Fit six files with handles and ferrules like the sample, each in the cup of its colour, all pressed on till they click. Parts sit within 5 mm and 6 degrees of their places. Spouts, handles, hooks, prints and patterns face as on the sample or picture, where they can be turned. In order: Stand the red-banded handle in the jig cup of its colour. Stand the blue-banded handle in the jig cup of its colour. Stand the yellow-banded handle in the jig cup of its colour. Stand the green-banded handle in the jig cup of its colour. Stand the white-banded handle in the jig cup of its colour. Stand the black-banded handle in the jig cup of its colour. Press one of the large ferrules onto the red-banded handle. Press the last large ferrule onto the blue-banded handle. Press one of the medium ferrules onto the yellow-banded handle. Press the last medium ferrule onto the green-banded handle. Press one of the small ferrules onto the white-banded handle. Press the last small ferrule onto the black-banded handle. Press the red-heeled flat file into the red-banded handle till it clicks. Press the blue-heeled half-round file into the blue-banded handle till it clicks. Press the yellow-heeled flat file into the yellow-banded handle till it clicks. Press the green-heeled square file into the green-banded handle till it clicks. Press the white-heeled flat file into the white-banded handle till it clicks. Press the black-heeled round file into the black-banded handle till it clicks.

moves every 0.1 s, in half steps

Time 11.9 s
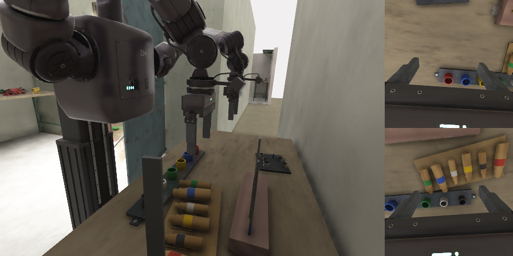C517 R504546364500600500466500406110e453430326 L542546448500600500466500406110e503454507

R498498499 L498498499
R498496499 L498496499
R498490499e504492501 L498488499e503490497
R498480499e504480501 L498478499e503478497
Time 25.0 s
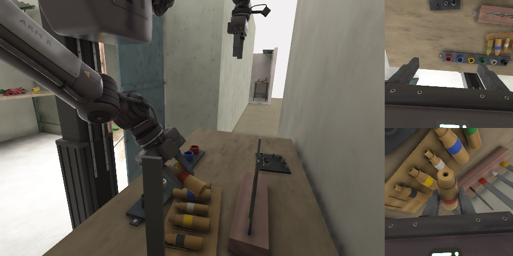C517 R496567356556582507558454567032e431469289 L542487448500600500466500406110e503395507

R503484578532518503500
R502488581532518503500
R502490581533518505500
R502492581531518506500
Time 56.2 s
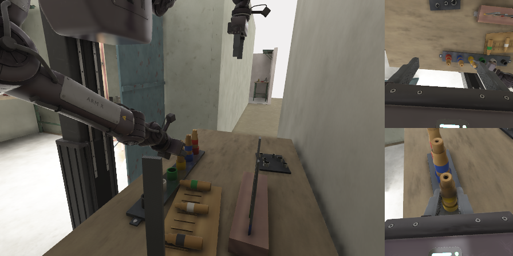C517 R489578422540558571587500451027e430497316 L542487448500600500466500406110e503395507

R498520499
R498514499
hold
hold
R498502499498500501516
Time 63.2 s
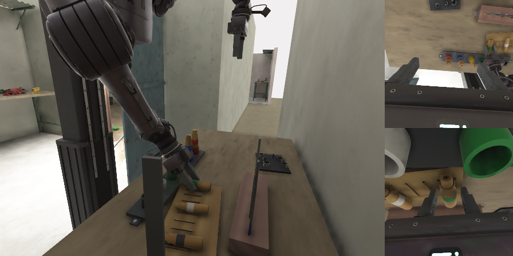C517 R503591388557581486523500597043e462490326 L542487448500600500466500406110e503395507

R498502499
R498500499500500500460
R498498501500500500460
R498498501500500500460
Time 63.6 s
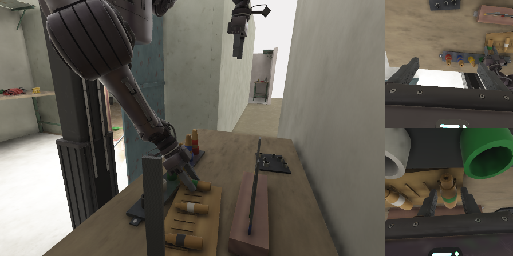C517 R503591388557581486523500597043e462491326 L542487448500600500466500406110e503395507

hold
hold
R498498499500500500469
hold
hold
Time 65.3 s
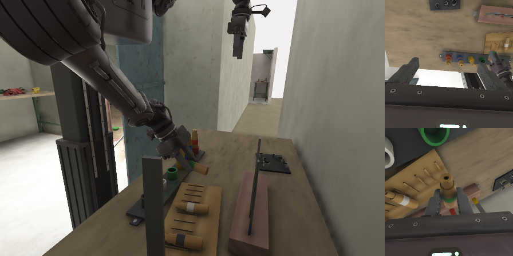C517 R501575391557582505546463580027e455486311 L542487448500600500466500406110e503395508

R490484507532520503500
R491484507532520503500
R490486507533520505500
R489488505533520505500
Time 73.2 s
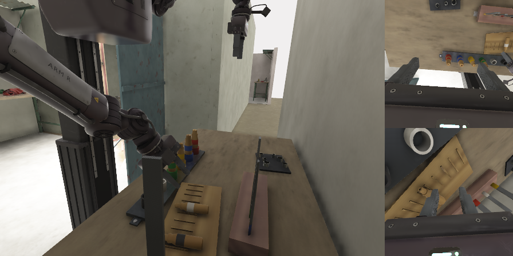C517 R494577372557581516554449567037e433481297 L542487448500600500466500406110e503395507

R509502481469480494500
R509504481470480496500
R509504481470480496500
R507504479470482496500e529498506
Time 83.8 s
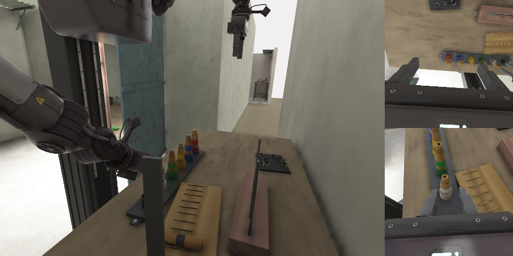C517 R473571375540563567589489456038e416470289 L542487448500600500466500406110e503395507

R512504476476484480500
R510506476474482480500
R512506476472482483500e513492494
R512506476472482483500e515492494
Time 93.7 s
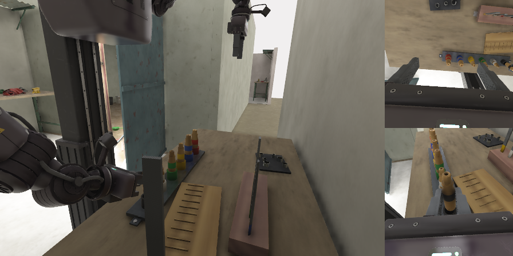C517 R469570365546538580587498451023e414470289 L542487448500600500466500406110e503395507

hold
hold
hold
R499506502
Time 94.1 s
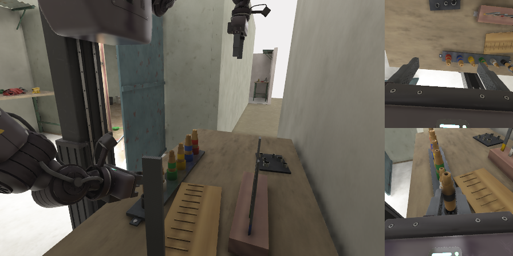C517 R469570366546538580587500450023e414471289 L542487448500600500466500406110e503395507

R499512502
R498516501
R498518501
R498522501
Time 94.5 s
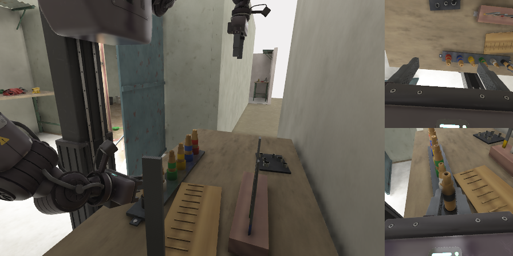C517 R469574366546538580587499450023e415473291 L542487448500600500466500406110e503395507

R498526501
R499528502
R499528502
R499520502
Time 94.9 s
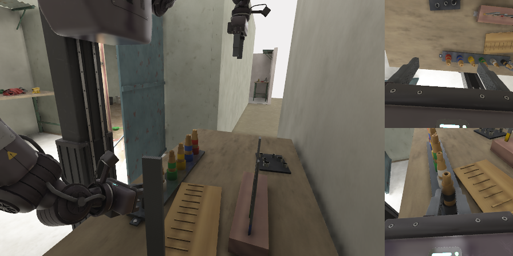C517 R469580366546538580587500450023e416478294 L542487448500600500466500406110e503395507

R499512502
hold
R499504502
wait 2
R499504502501500502515 L498500501500500500460
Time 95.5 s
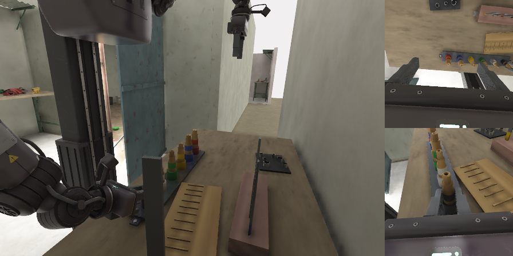C517 R469581366546537580587499450023e416479295 L542487448500600500466500406110e503395507

L498498501500500500460
R499504502 L499498502500500500460
hold
L498500501500500500460
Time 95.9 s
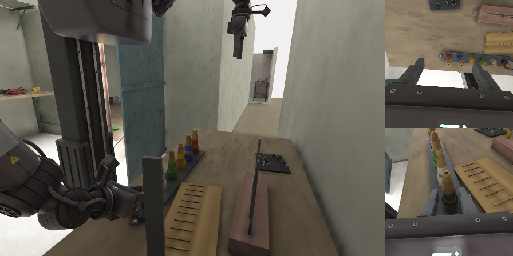C517 R469582366546537581587500450038e416480295 L542487448500600500466500406083e503395507

L498498501500500500460
L496498501500500500460
hold
hold
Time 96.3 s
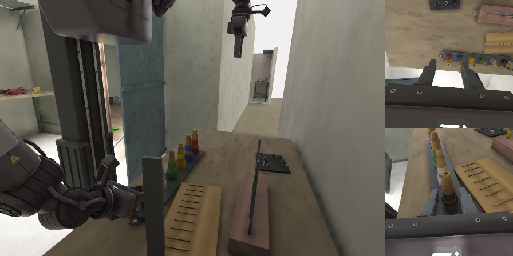C517 R469582366546537581587500450038e416480295 L542487448500600500466500406039e503395507

hold
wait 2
R497494497
R493486490
R488476479
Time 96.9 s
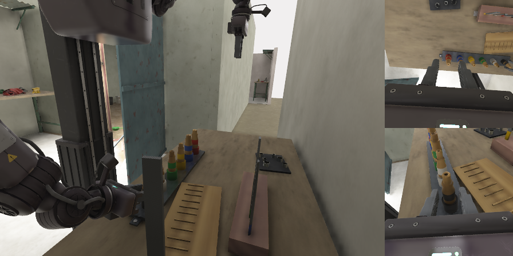C517 R469581365546537580587500450038e416478294 L542487448499600500466500406036e503395507

R486462465
R488456449
R494456435
R504456424
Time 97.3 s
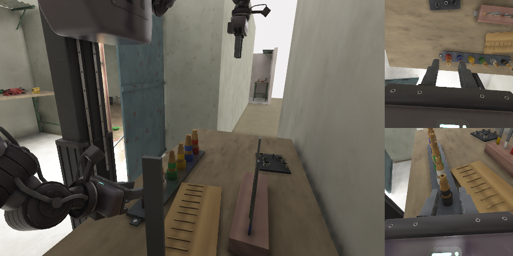C517 R466572354546538580587500450038e412468288 L542487448500600500466500406036e503395507

R511458414
R516460408
R516460408
R515462415
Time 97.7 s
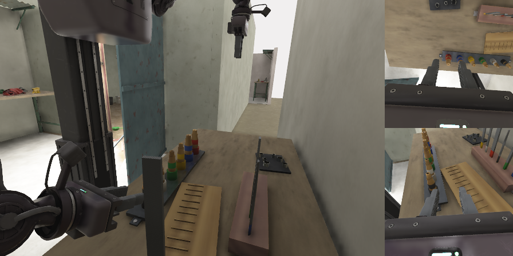C517 R470563334546538580587500450038e409459284 L542487448499600500466500406036e503395507

R514466425
R509476443
R505484465
R503490482
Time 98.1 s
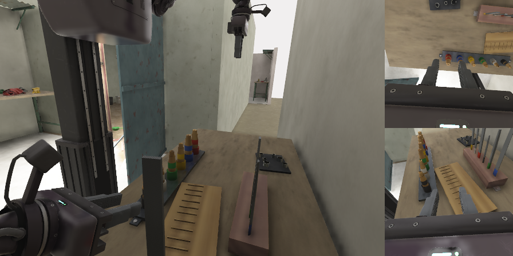C517 R472557322546537581587500450038e409455283 L542487447500600500466500406036e503395507

R501496496
hold
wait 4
L497498505
hold
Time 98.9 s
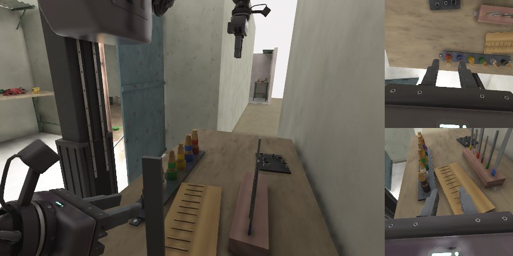C517 R472557320546537581587500450038e409454283 L542487448500600500466500406036e503395507

hold
L497500503
hold
hold
L502500506499500498500
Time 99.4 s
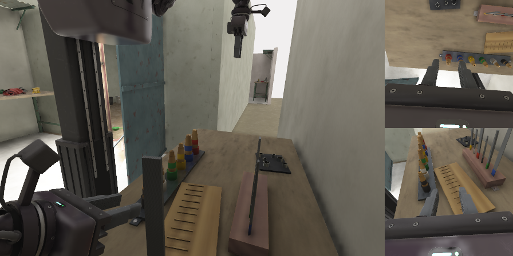C517 R472557320546537581587500450038e409454283 L542487448500600500466500406036e503395508

L507500509498502499500
L510500514495504497500
L516502520495504497500e493504510
L520504526495506495500e489502511
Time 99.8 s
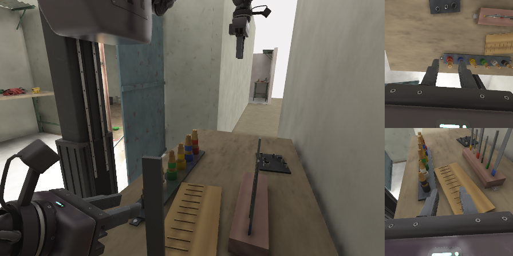C517 R472557320546537581587500450038e409454283 L544487450501600498464498407036e501396510

L525506530492508494500e485508519
L526508534492508494500e484516523
L530512539492510492500e484520523
R499498502 L531516543492512492500e481524528
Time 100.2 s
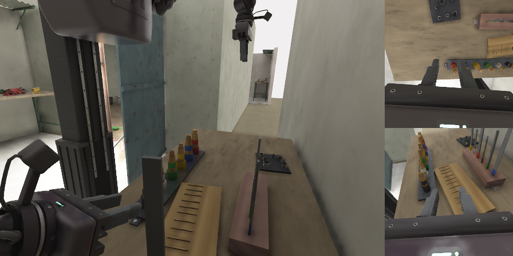C517 R472557320546537581587500450038e409454283 L551489457505599491458494410036e497400516

L531520545491514490500e479528529
L530526548490516488500e479532529
L528534548490518488500e479538529
L526542549490520488500e481544528
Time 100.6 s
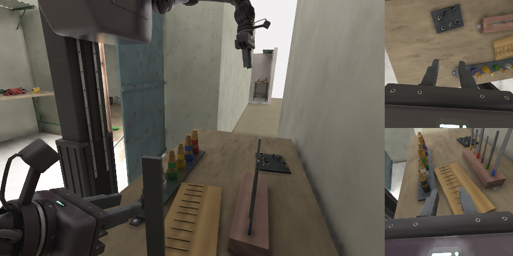C517 R472557320546537581587500450038e409454283 L558495467512598483446491416036e492407523

L523550545492524488500e483552528
L519558538494526485500e486554523
L516568533496528485500e489560520
L511574524496532485500e496566514
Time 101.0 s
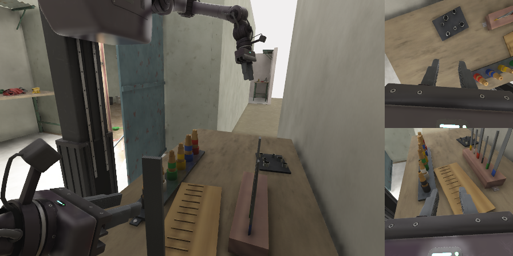C517 R472557320546537581587500450038e409454283 L564510476518595473428494431036e488420528

L506582513498534484500e498568509
L502590501500538484500e504572507
L499592490502542485500
L497594476506546484500
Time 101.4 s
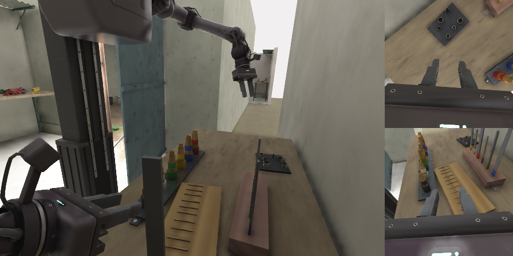C517 R472557320546538580587500450038e409454283 L565530476519593468410503456036e489434529

L491598467508548483500e521566486
L492594458508552483500e529562477
L495586452511554480500e534558472
L489586447514558482500e538552466
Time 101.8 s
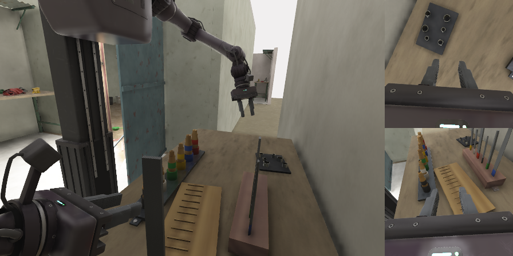C517 R472557320546537581587500450038e409454283 L563551466518593467402517495036e495448525

L493578444515560481500e540544464
L495570445517562479500e542540459
L496562449519562478500e542532457
L502554454521562478500e543526455
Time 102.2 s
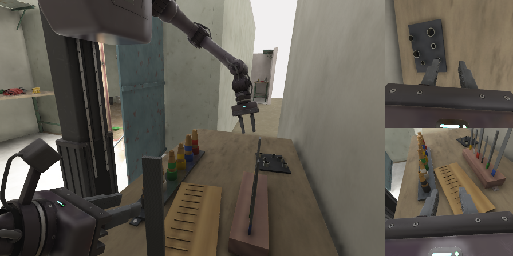C517 R472557320546537581587500450038e409454283 L563567453517594471415529544036e504457516

L506546461523562477500e545520452
L511538466523562479500e543512453
L517530472523560479500e542506451
L521522479525558478500e539502454
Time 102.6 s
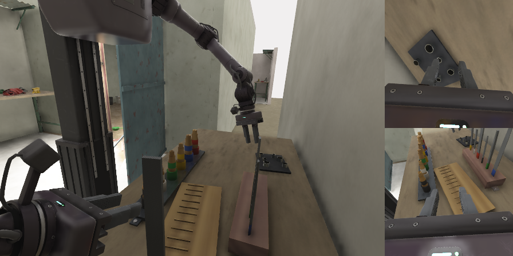C517 R472557320546537581587500450038e409454283 L566575446521595479450529582036e513459506

L527516484525554478500e535498455
L530510487523550479500e532496458
L531504493524544481500e528492461
L532500497522540481500e527492463
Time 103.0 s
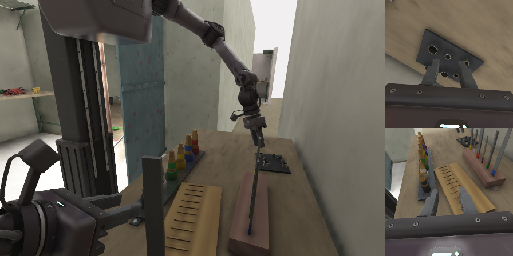C517 R472557320546537581587500450038e409454283 L574577444529595487488517598036e520458497

L531496498520536484500e524490466
L529494500519530486500e517492472
L525492501516526489500e516492475
L521492502512520490500
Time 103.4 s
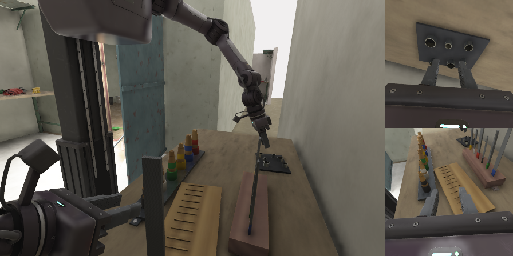C517 R472557320546537581587500450038e409454283 L580576443536593492511504599036e524456491

L517494501509514493500
L509496504505508496500
L502498501501504498500
hold
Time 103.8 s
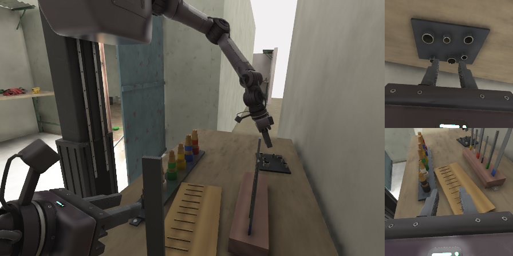C517 R472557320546537581587500450038e409454283 L582575443538592493517500599036e525455490

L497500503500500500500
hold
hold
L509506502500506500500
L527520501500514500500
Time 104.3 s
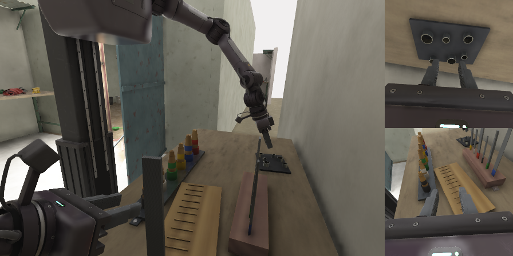C517 R472557320546537581587500450038e409454283 L584577444538592492520500598036e525456489

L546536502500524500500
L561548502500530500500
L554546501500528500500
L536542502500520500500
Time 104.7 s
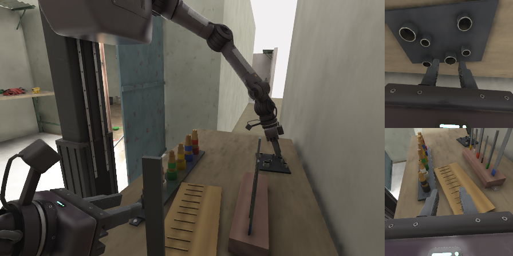C517 R473557320546537581587500450038e409454283 L596587443535592485539500592036e526464477

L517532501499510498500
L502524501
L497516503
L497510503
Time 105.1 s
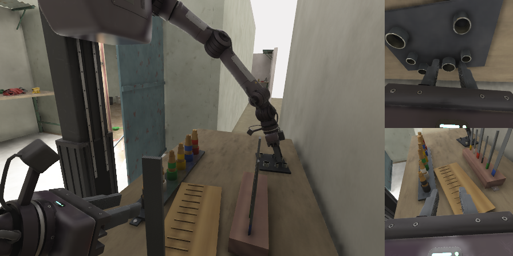C517 R472557320546537581587500450038e408454283 L597592443535592484542500591036e523471470

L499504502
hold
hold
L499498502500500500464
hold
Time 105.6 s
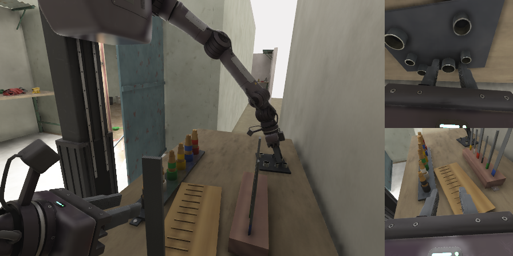C517 R472557320546537581587500450038e409454283 L597593444535592484542500591036e523472469

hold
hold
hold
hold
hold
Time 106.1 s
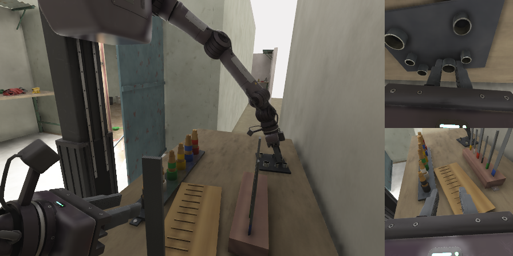C517 R472557320546537581587500450038e409454283 L597593443535592484542500591024e523472469

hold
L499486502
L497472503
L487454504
